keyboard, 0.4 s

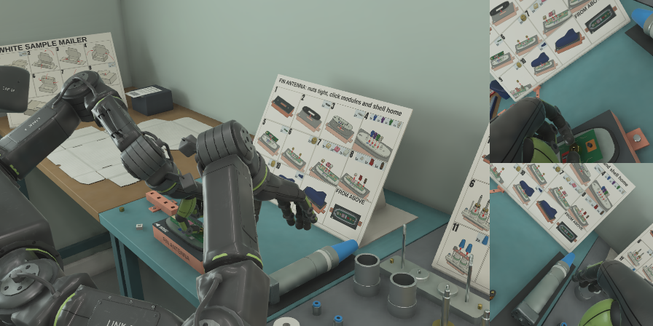R 15 488 825, 0 100 1, 69 -1 73, 96, tips 15 -12 123, 21 106 124, 4 106 125, -13 107 122, -28 104 102. L -125 586 1017, -1 100 1, -71 0 -71, 2, tips 18 -33 107, 19 -58 108, 7 -43 65, -10 -41 58, -22 -41 52. Base. Camera 641, -2 40 92, 100 6 0

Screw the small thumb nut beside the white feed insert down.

L> d3 r1 s1 e43 j1 x1 middle 0 -1 -2 ring 0 0 -1 little -1 -1 -1
